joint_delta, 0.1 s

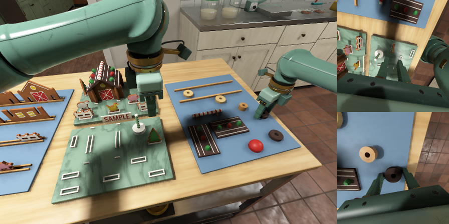R joints 81 66 -76 84 115 -103 31, 515 -463 22, 0 0 -100, 31 -95 0, 54. L joints 107 6 -81 88 139 -124 36, 465 -30 181, 0 0 -100, -100 0 0, 23. Torso joints 263. Base. Head -11 46. Camera 177 -16 459, 68 -14 -72, -20 -98 0

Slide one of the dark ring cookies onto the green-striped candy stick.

R500501500501501499501497 B500500500 E500500
